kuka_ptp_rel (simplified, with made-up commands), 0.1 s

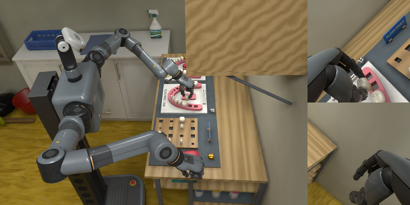R joints 83 114 -83 120 88 -50 30, 539 -428 330, 0 -1 -100, 100 -1 0, 13, tips 17 26 123, 25 66 125, 6 44 75, -13 40 67. L joints 52 80 -73 116 47 -40 51, 585 240 129, 1 0 -100, -96 29 -1, 10, tips 15 -26 123, 25 -61 125, 6 -44 67, -13 -41 59. Torso joints 769. Camera 473 -1009 1270, -6 73 -69, 100 -1 -9

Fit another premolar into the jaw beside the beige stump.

R: PTP_REL {A1 -0.27, A2 0.04, A3 -0.22, A4 0.33, A5 -0.54, A6 0.43, A7 0.42}
R: GRIP(13.0)
L: PTP_REL {A1 1.55, A2 2.48, A3 -1.90, A4 -1.67, A5 10.98, A6 4.02, A7 -14.09}
L: GRIP(0.0)
SET_torso({t1 3.5})
